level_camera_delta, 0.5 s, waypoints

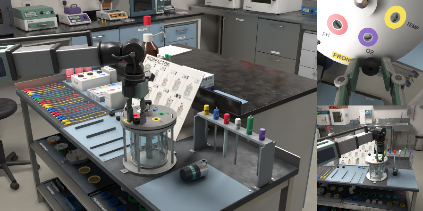R -82 505 1122, 0 100 0, 88 0 -47, 36. Base. Camera 1501, -1 38 93, 100 2 0

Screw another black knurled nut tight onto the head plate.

R500500500500352500500 B500500500
